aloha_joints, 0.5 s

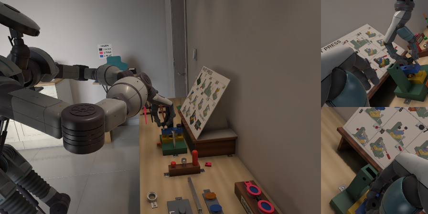R joints 100 37 -82 111 50 -72 56, 722 1 135, -1 0 -100, 94 34 0, 19, tips 21 35 153, 34 74 155, 9 74 154. L joints 67 73 -52 122 74 -24 3, 671 221 177, 36 -34 -87, -64 59 -49, 54, tips 22 -21 153, 34 -95 155, 9 -95 154. Torso joints 471. Base. Camera 627 -1089 580, 7 95 -31, 99 -10 -6
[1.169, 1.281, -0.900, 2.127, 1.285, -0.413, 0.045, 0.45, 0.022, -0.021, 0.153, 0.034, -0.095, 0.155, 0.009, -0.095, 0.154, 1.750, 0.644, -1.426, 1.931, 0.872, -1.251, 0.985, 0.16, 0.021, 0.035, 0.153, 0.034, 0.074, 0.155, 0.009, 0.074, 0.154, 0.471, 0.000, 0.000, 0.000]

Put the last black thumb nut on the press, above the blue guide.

[1.169, 1.281, -0.900, 2.127, 1.285, -0.413, 0.044, 0.45, 0.022, -0.021, 0.153, 0.034, -0.096, 0.155, 0.009, -0.095, 0.154, 1.740, 0.641, -1.432, 1.925, 0.853, -1.247, 0.985, 0.03, 0.022, 0.047, 0.151, 0.033, 0.068, 0.153, 0.008, 0.070, 0.153, 0.471, 0.000, 0.000, 0.000]
